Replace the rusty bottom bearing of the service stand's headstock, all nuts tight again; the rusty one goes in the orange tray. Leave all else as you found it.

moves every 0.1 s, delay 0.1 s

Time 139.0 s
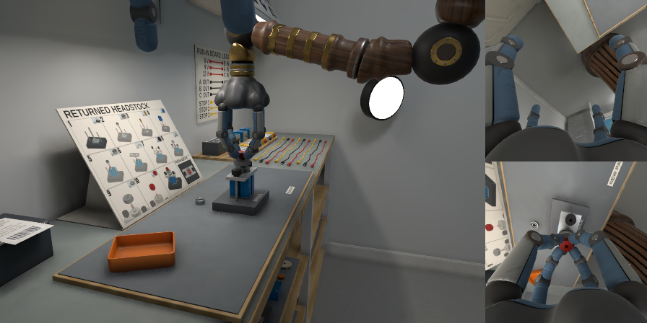C513 R499541457500600500563500422021t500480679i521499679m501521678r480500678e592487411 L471488312500600500514500599195t500610679i610500679m500390679r390500679e551429377

R500498498500501500500t500499500i501500500m500501500r499500500
R500499499500504500500t500499500m500501500
R501499499500510500500t500498499i501500499m500502499r498500499
R501499499500525500500i502500499m500502499r497500499
R501499499500539500500t500497500i504500499m500504500r496500500
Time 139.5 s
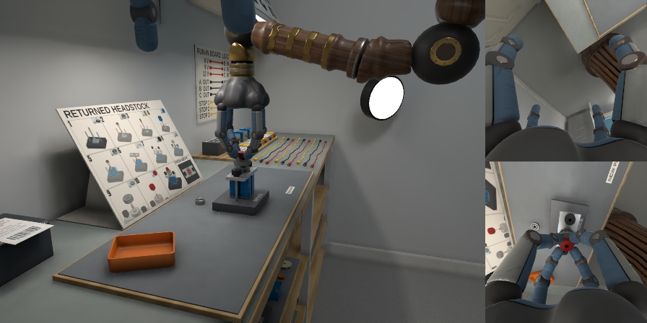C513 R499541457500600500556500417025t500478679i523499680m501523679r479500678e592487411 L471488312500600500514500599195t500610679i610500679m500390679r390500679e551429377

R501499499500545500500m500502501r498500501
R501499499500546500500t500498500m500501500
R501499499500546500500t500498500i501501500m499500500r499500500
R501499499500546500500i500501500r499500500
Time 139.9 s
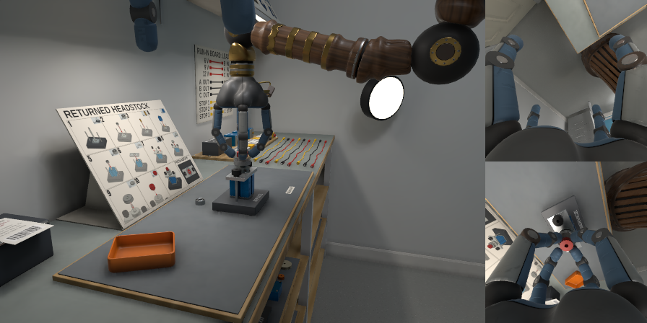C513 R499541457500600500495500400031t500475679i527499679m501526679r475500678e592487411 L471488312500600500514500599195t500610679i610500679m500390679r390500679e551429377

R501499498500546500500
R501499498500546500500m500501500
R501499499500546500500
R501499500500546500500
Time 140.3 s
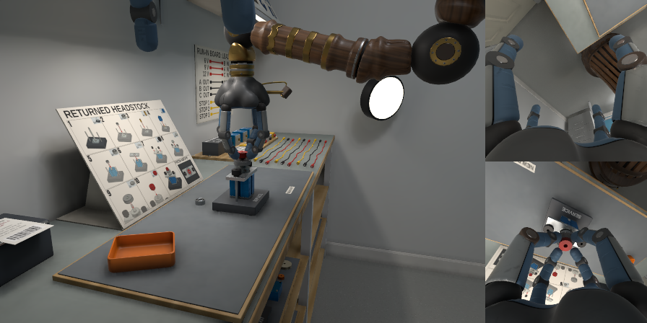C513 R499541457500600500431500428032t500474679i527500679m500526678r475500678e592487411 L471488312500600500514500599195t500610679i610500679m500390679r390500679e551429377

R501499499500546500500
R501499499500546500500
R501499499500546500500
R500499499500546500500
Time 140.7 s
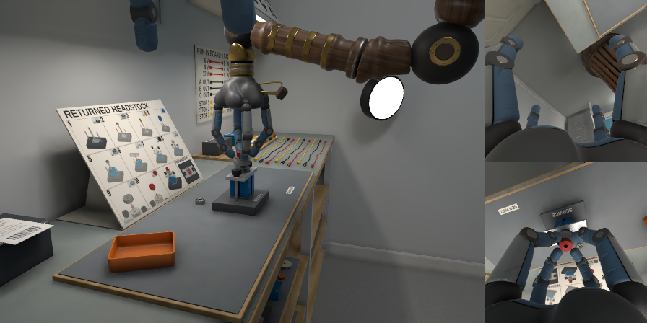C513 R499541457500600500402500482033t500474679i527500679m500526678r475500678e591487411 L471488312500600500514500599195t500610679i610500679m500390679r390500679e551429377

R501499499500546500500
R501499499500546500500
R501499499500546501500
R501498499500546501500
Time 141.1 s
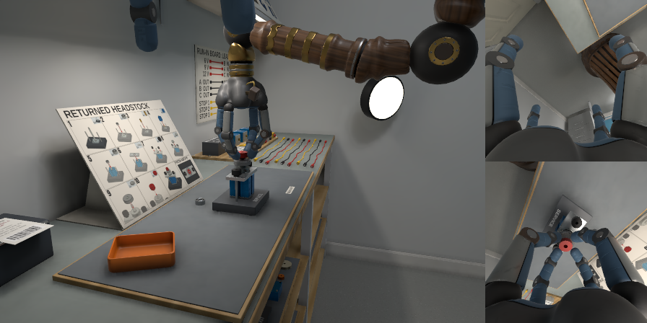C513 R499541457501600500419501558033t500474679i527500679m500526678r475500678e591487411 L471488312500600500514500599195t500610679i610500679m500390679r390500679e551429377

R501499498500545500500
R501499498500545500500
R501499499500546500500
R501499499500546500500
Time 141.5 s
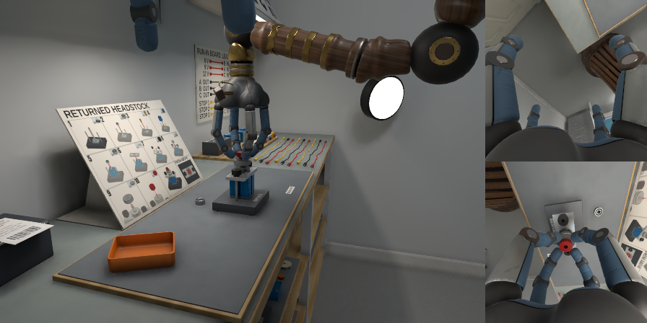C513 R499541457500600500467501594033t500474679i527500679m501526678r475500678e591487411 L471488312500600500514500599195t500610679i610500679m500390679r390500679e551429377

R501499499500546501500
R501499499500546501500
R501499499500546500500
R501498498500546500500
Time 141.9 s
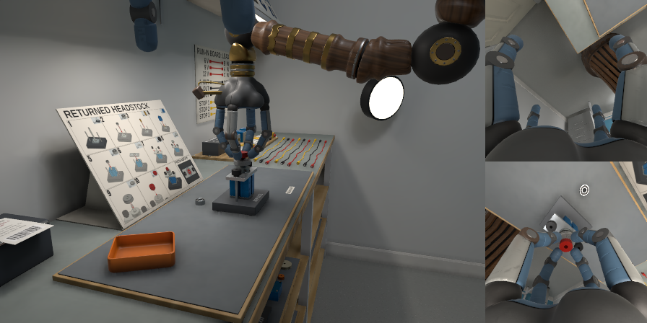C513 R499541457500600499545501589033t500474679i527500679m500526678r475500678e592487411 L471488312500600500514500599195t500610679i610500679m500390679r390500679e551429377

R501498498500546500500
R501499499500546500500
R501499499501546500500
R501499499501542500500
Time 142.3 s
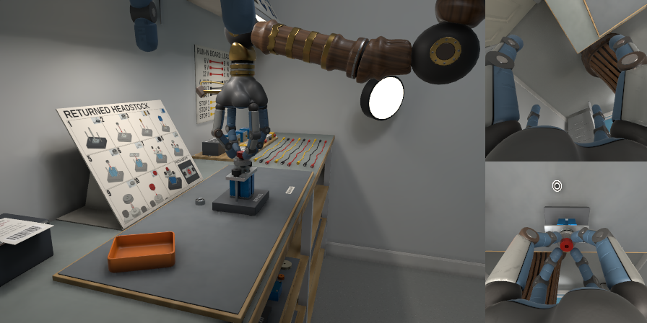C513 R499541457500600500593500538033t500474679i527500679m501526678r475500678e592487411 L471488312500600500514500599195t500610679i610500679m500390679r390500679e551429377

R501499499500526500500
hold
hold
hold
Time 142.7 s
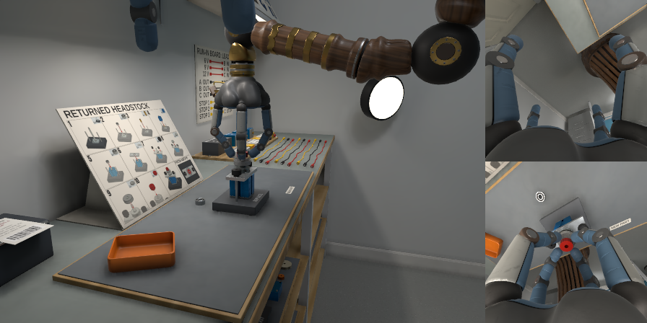C513 R499541457500600500600500497033t500474679i527500679m501526678r475500678e591487410 L471488312500600500514500599195t500610679i610500679m500390679r390500679e551429377

Rt500505500i495500500m499496500r504500500
hold
R501499499500499500500t500505500i495500500m500496500r504500500
R501499499500498500500t500505500i495500500m500496500r504500500
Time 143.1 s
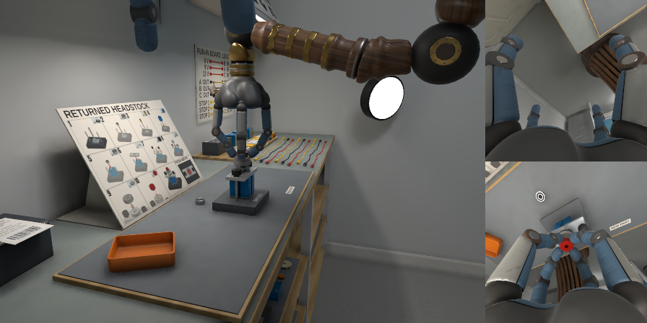C513 R499541457500600500600500498026t500478679i523500679m500523679r478500678e591487410 L471488312500600500514500599195t500610679i610500679m500390679r390500679e551429377

R500499499500495500500t500501500i499500500m500498500r504500500
R501499499500490500500t500502498i496500497m500496498r503500498
R501499499500476500500t500505496i491499495m501491495r507500495
R501499499500461501500t500507496i489499494m501490494r509500494
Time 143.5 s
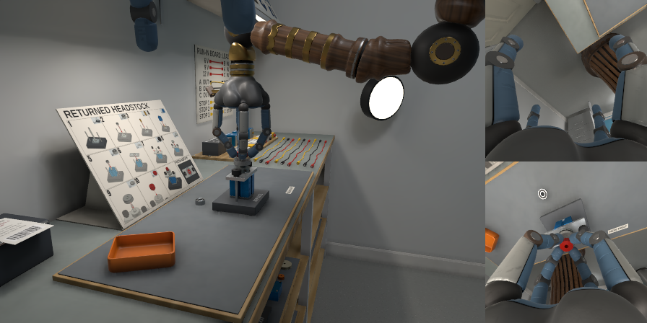C513 R499541457500600500599500512024t500479679i522500679m499522679r479500679e591487411 L471488312500600500514500599195t500610679i610500679m500390679r390500679e551429377

R500499499500455501500t500506497i492499496m501492496r508501496
R500498499501454500500i491500496m501491496r508501496
R500498499501454500500t500507497i490500495m501490495r510500495
R500498499500454500500
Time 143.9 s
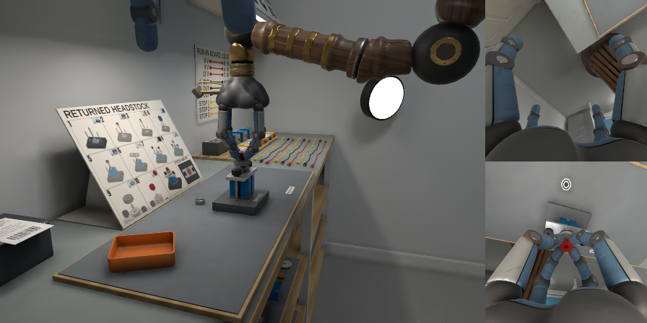C513 R499541457500600500569500572022t500480678i521500678m500522678r479500678e592487411 L471488312500600500514500599195t500610679i610500679m500390679r390500679e551429377

R500498499500454500500
R500498499500454500500m501489495
R500498499500454500500i490499495
R500498499500454500500
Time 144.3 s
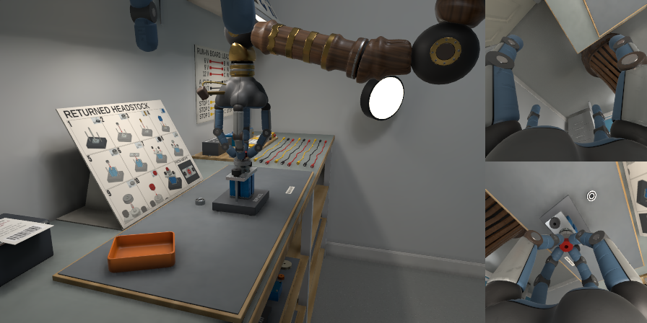C513 R499541457500600500506500600022t500480678i521500678m499521678r479500678e592487411 L471488312500600500514500599195t500610679i610500679m500390679r390500679e551429377

R500498499500454500500
R500498499500454500500
R500498499500454500500
R500498499500454500500
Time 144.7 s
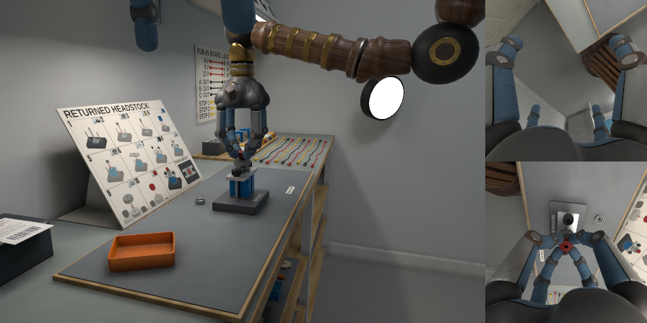C513 R499541457500600500446500584022t500480679i521500678m499521678r479499678e591487411 L471488312500600500514500599195t500610679i610500679m500390679r390500679e551429377

R500498499500454500500
R500498499500454500500
R500498499500454500500
R500498499500454500500
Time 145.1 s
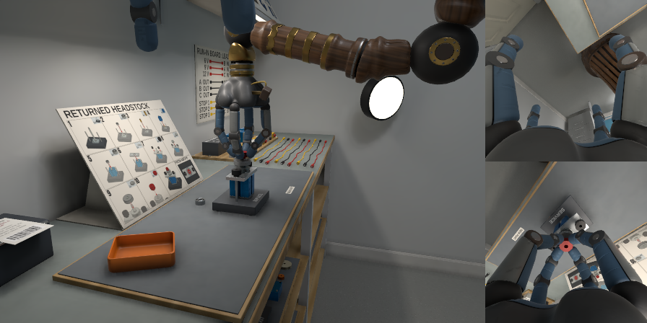C513 R499541457501600500402501520022t500480679i521499678m500521678r479499678e591487411 L471488312500600500514500599195t500610679i610500679m500390679r390500679e551429377

R500498499500454500500
R500498498500454500500
R500498498500455501500
R500498499500455501500
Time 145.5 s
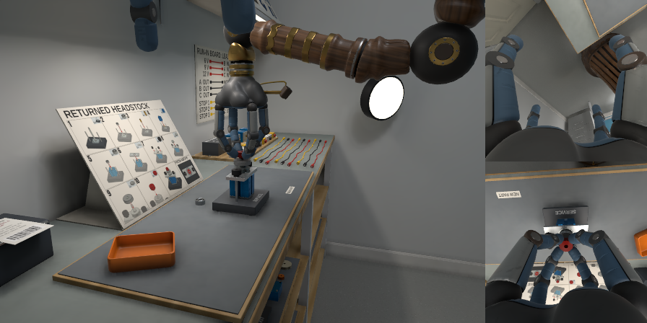C513 R499541457501600500409501459022t500480679i521499678m500521678r479499678e591487411 L471488312500600500514500599195t500610679i610500679m500390679r390500679e551429377

R500498498500454500500
R500498498500454500500
R500498498500454500500
R500498498500454500500
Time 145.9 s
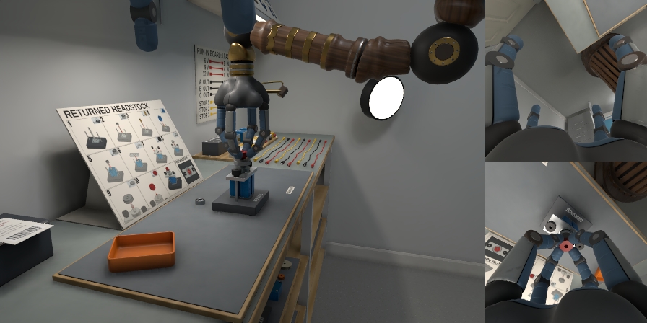C513 R499541457501600500465500406022t500480679i521499678m500521678r480499678e591487411 L471488312500600500514500599195t500610679i610500679m500390679r390500679e551429377

R500498499500454501500
R500498499500454501500
R500498498501454500500
R500498498501457500500
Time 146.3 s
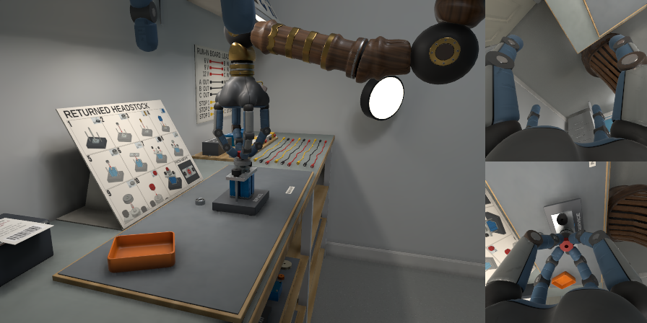C513 R499541457500600500526500403022t500480679i521499678m500521678r480500678e591487411 L471488312500600500514500599195t500610679i610500679m500390679r390500679e551429377

R501498499500473500500t500508496i489501495m499490495
hold
hold
hold
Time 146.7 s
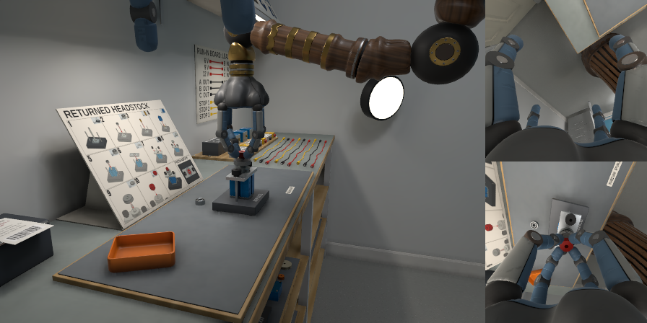C513 R499541457501600500563500422022t500480679i521500679m500521678r480500678e592487411 L471488312500600500514500599195t500610679i610500679m500390679r390500679e551429377

Rt500504498i494500497m499495497r504500498
R500498498500501501500t500499500i499500500m500499500r501500500
R500499498500504501500i501500500m500501500r499500500
R501499499500510500500t500498500i501500500m500501500r498500500
R501499499500525500500i502500499m500502499r498500499
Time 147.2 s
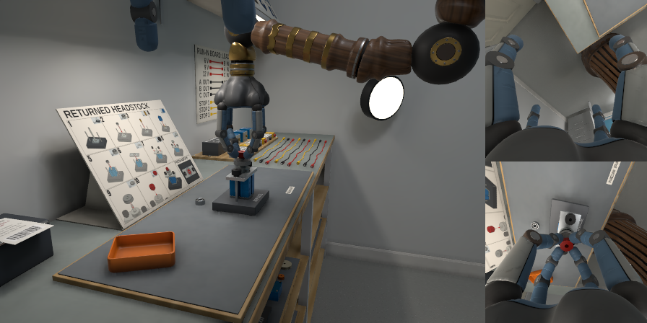C513 R499541457500600500559500419025t500478679i523499679m501523679r479500678e592487411 L471488312500600500514500599195t500610679i610500679m500390679r390500679e551429377

R501499499500539500500t500497500i503500500m500503500r497500500
R501499499500545500500i503500500r498500500
R501499499500546500500t500498500
R501499498500546500500t500498500r499500501
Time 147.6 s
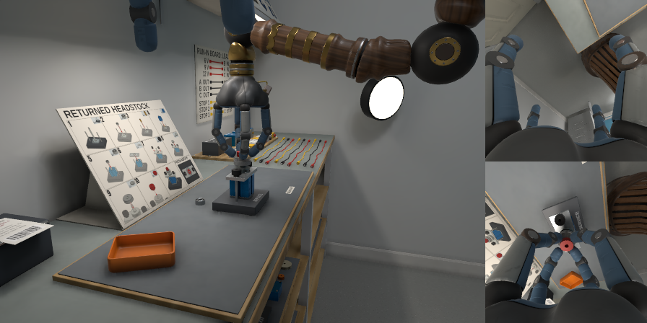C513 R499541457500600500504500400030t500475679i526499679m501525679r476500678e592487411 L471488312500600500514500599195t500610679i610500679m500390679r390500679e551429377

R501499498500546500500r498500501
R501499499500546500500m499501500
R501499499500546500500
R501499499500546500500
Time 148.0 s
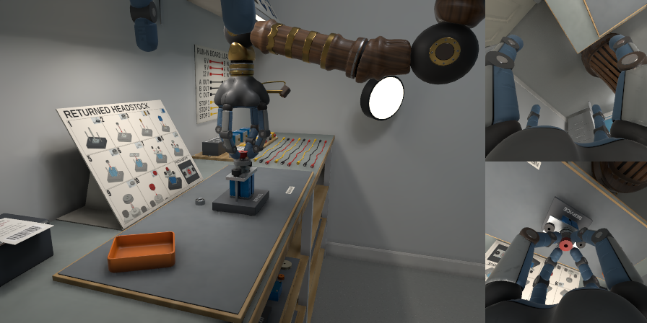C513 R499541457500600500438500422032t500474679i526499679m500526679r475500679e591487411 L471488312500600500514500599195t500610679i610500679m500390679r390500679e551429377

R501499499500546500500
R500499499500546500500
R500499499500546500500
R501499499500546500500
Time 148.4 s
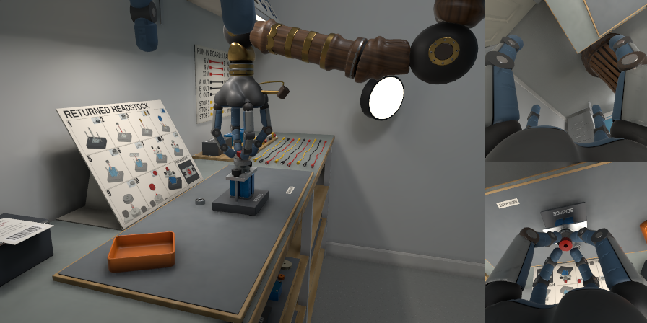C513 R499541457501600500402501482033t500474679i526499679m500526679r474500679e591487411 L471488312500600500514500599195t500610679i610500679m500390679r390500679e551429377

R502499499500546500500
R502499499500546500500
R501499499500546500500
R501499498500545501500
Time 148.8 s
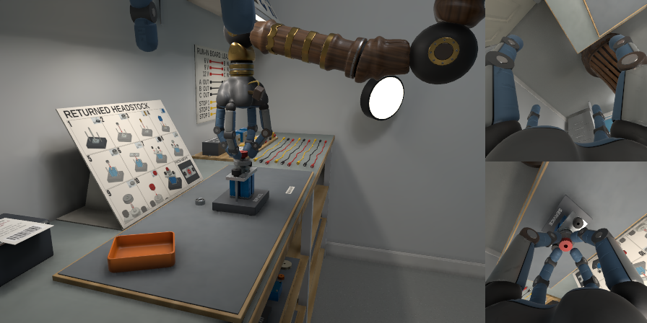C513 R499541457501600500414501551033t500474679i526499679m500526679r474500679e591487411 L471488312500600500514500599195t500610679i610500679m500390679r390500679e551429377

R501498498500545501500
R501499499500546500500
R500499499500546500500
R501499499500546500500
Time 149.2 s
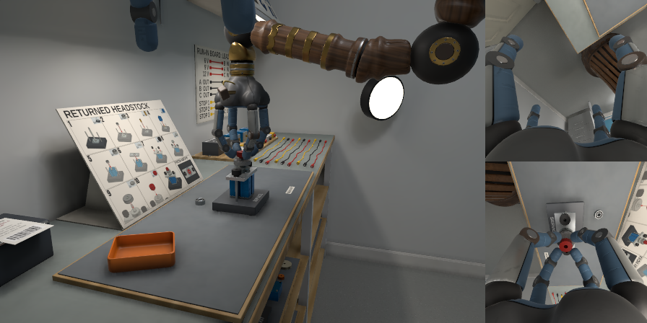C513 R499541457500600499467501595033t500474679i526499679m500526679r474500679e591487411 L471488312500600500514500599195t500610679i610500679m500390679r390500679e551429377

R501499499500546500500
R501499499500546500500
R501498499500546500500
R501498499501546500500
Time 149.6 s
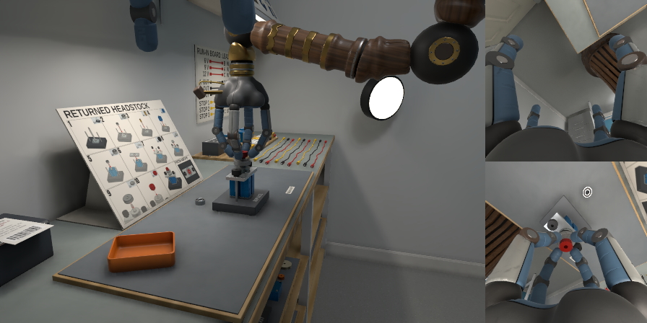C513 R499541457500600499537501593033t500474679i526499679m500526679r474500679e591487411 L471488312500600500514500599195t500610679i610500679m500390679r390500679e551429377

R501499499501546501500
R501499499500546501500
R501499498500546500500
R501499498500545500500
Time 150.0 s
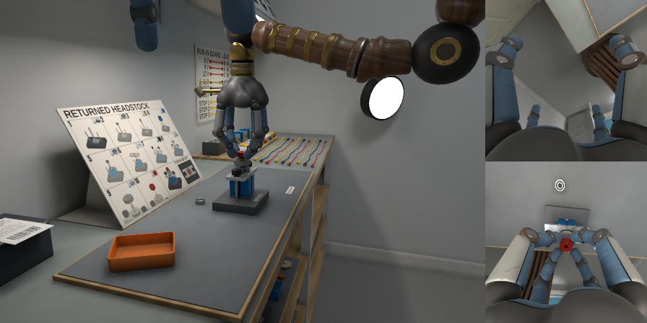C513 R499541457499600500584501553033t500474679i526499679m500526679r474500679e592487411 L471488312500600500514500599195t500610679i610500679m500390679r390500679e551429377

R501499499500542500500
R501499499500526500500
R500499499500509500500
R501499499
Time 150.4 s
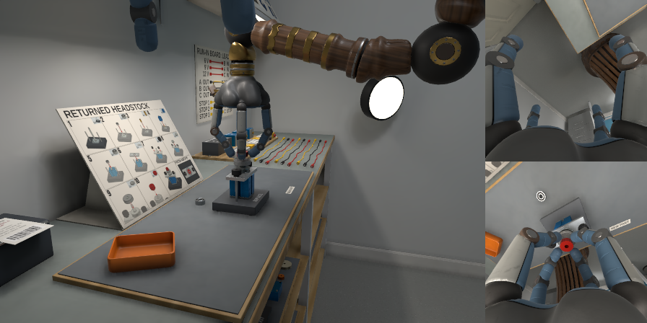C513 R499541457500600500600500498033t500474679i526499679m500526679r474500679e591487411 L471488312500600500514500599195t500610679i610500679m500390679r390500679e551429377

hold
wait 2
Rt500505500i495501500m500495500r505500500
R501499499501499500500
Rt500505500i495500500m500495500r505500500
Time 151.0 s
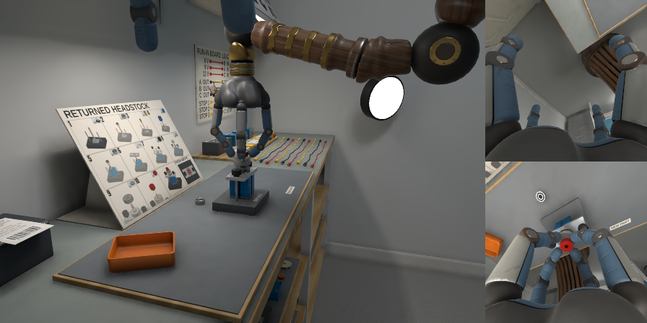C513 R499541457500600500600500498031t500475679i525500679m500525679r475500679e591487411 L471488312500600500514500599195t500610679i610500679m500390679r390500679e551429377

R500499499500498500500t500505500i494500500m500499500r505500500
R500499499500495500500t500502499i497500498m500497498r503500498
R501499499500490500500t500504497i492500495m500492496r507500496
R501499499500476500500t500506496i489499494m501487494r511500494
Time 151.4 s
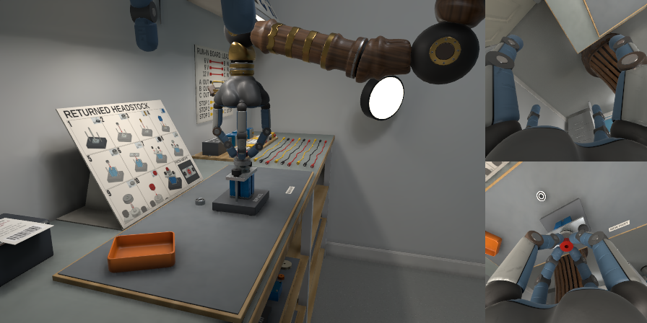C513 R499541457500600500600500502024t500479680i522501680m499523679r478500680e591487411 L471488312500600500514500599195t500610679i610500679m500390679r390500679e551429377

R501499499500461500500m501489495
R501498498500455501500i489500495m501489495
R500498498500454501500t500507496i489500494m501488494r512501494
R500498499500454500500
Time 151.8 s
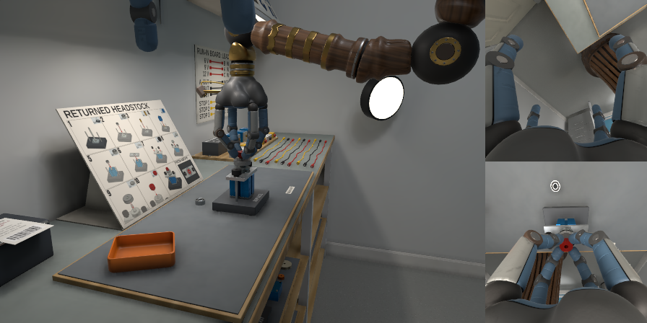C513 R499541457500600500586500551022t500480678i521500679m500522679r479500679e592487411 L471488312500600500514500599195t500610679i610500679m500390679r390500679e551429377

R500498499500454500500
R500498499500454500500r512500494
R500498499500454500500
R500498499500454500500
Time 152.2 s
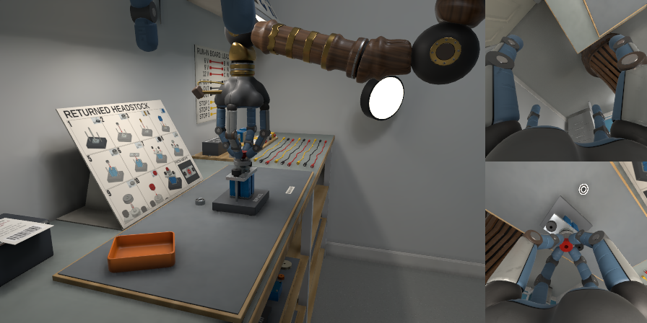C513 R499541457500600500532500595022t500480678i521500679m500521679r479500679e591487411 L471488312500600500514500599195t500610679i610500679m500390679r390500679e551429377

R500498499500454500500
R500498499500454501500
R500498499500454501500
R500498499500454500500
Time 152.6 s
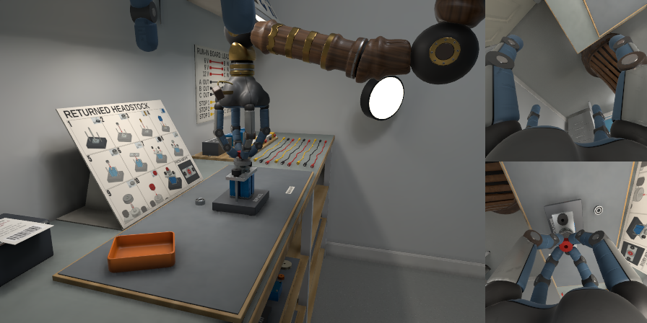C513 R499541457500600499462501593022t500479678i521500679m500521678r479500679e592487411 L471488312500600500514500599195t500610679i610500679m500390679r390500679e551429377

R500498499500454500500
R500498499500454500500
R500498498500454500500i489502495m500490495
R500498498500454500500
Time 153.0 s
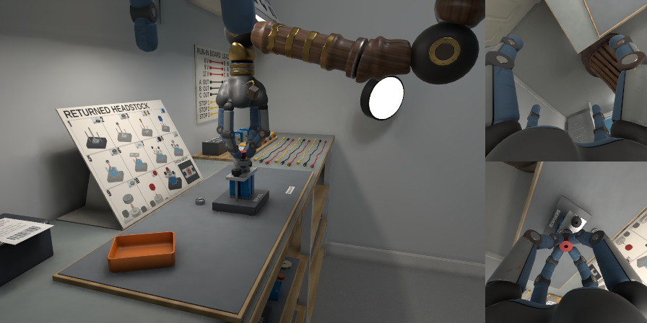C513 R499541457500600499415501553022t500479678i521499679m500521678r479499679e591487411 L471488312500600500514500599195t500610679i610500679m500390679r390500679e551429377

R500498499500454500500
R500498499500454500500
R500498498500454500500
R500498498500454500500
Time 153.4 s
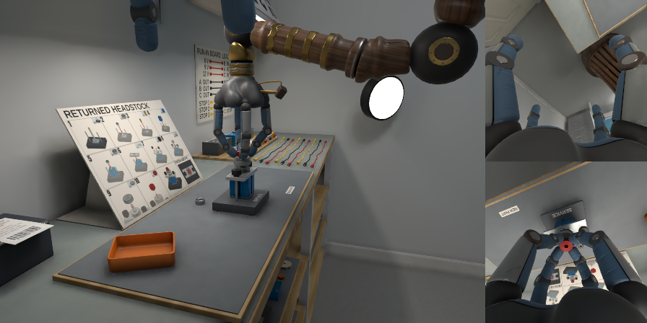C513 R499541457501600499401501485022t500479678i521500679m500521678r480499679e591487411 L471488312500600500514500599195t500610679i610500679m500390679r390500679e551429377

R500498498500454501500
R500498498500454501500
R500498498501454500500
R500498498501454500500
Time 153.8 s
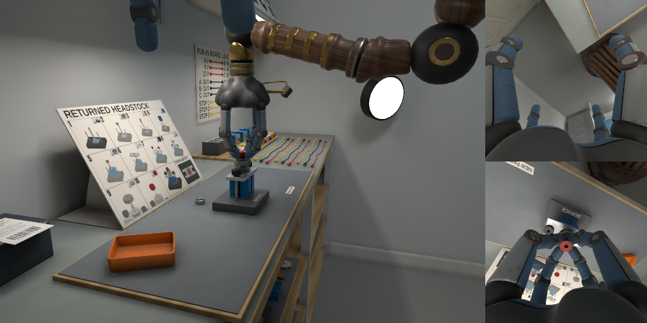C513 R499541457500600500442500419022t500479678i521500679m500521678r480499679e591487411 L471488312500600500514500599195t500610679i610500679m500390679r390500679e551429377

R500498498500454500500
R500498498500454500500
R500498499500454500500
R500498499500454501500
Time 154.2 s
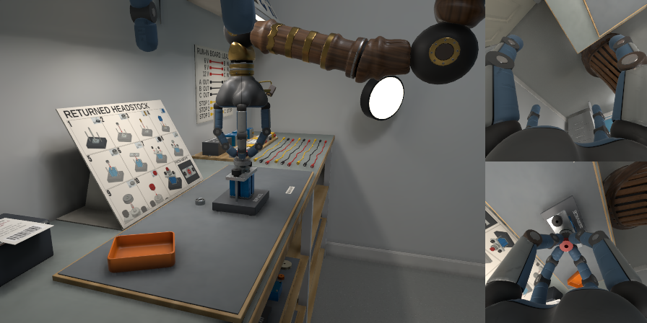C513 R499541457501600500509500400022t500479678i521500679m500521678r480500679e591487411 L471488312500600500514500599195t500610679i610500679m500390679r390500679e551429377

R500498498500458501500i488501494m499490495
R501498498500474500500
R500498498500491500500
hold
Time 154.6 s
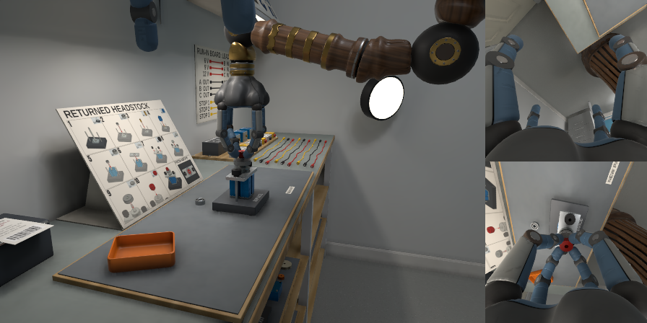C513 R499541457500600500560500420022t500480678i521500679m500521679r480500679e592487411 L471488312500600500514500599195t500610679i610500679m500390679r390500679e551429377

hold
Rt500503498i494500497m499494497r506500497
R501498498500501500500t500501500i499500500m500499500r501500500
R501498499500505500500t500499500i501500500m500501500r499500500
R500499499500511501500t500499500i501500500m500502500r498500500
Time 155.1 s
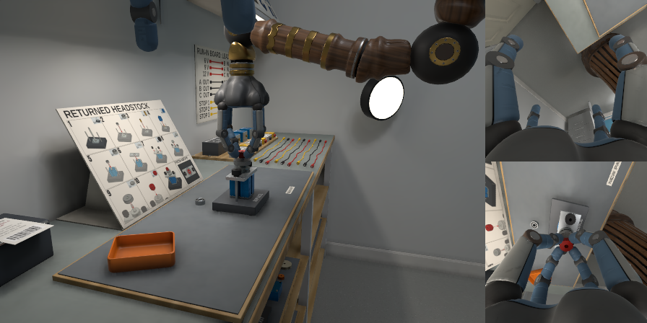C513 R499541457500600500562500422023t500479678i522500679m500522679r479500679e591487411 L471488312500600500514500599195t500610679i610500679m500390679r390500679e551429377

R501499498501525501500t500498499i502500499m500502499r498500499
R501499498500539500500t500497500i502501500m500503500r497500500
R501499499500545500500i503501500m500502500
R501499500500546500500t500499500i502500500
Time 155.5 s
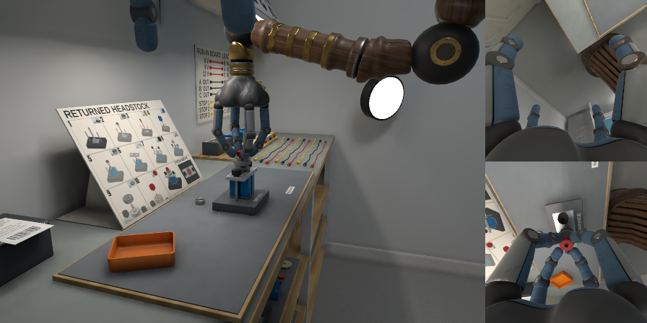C513 R499541457500600500521500402029t500476678i525500679m500525679r476500679e592487411 L471488312500600500514500599195t500610679i610500679m500390679r390500679e551429377

R501499499500546500500r499500500
R501499499500546500500t500499500r498500500
R501499499500546500500m500501500
R501499499500546500500
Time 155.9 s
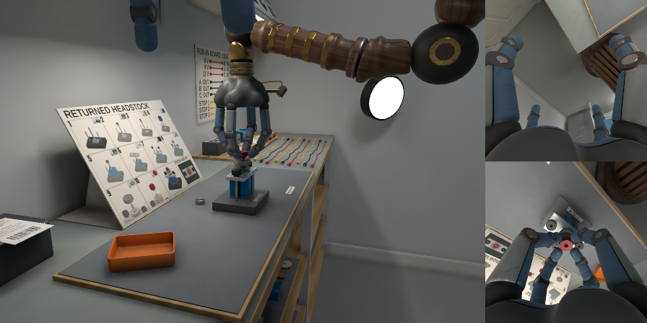C513 R499541457500600500452500412031t500475678i526500679m500525679r475500679e592487411 L471488312500600500514500599195t500610679i610500679m500390679r390500679e551429377

R501499499500546500500
R501499499500546500500
R501499499500546500500
R501499499500546500500
